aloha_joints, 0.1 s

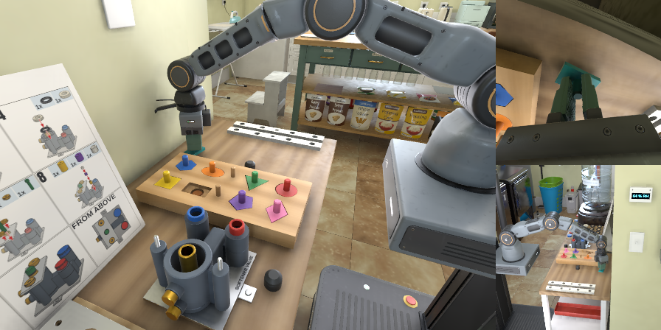R joints -3 63 57 0 59 -26, 664 29 37, 1 -1 -100, 49 -87 1, 13. Torso joints 511. Base. Camera 302 573 380, 30 -79 -54, -93 -36 2
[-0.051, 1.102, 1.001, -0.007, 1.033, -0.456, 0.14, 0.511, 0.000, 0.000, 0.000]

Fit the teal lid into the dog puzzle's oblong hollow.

[-0.058, 1.051, 1.025, -0.008, 1.061, -0.327, 0.00, 0.511, 0.000, 0.000, 0.000]
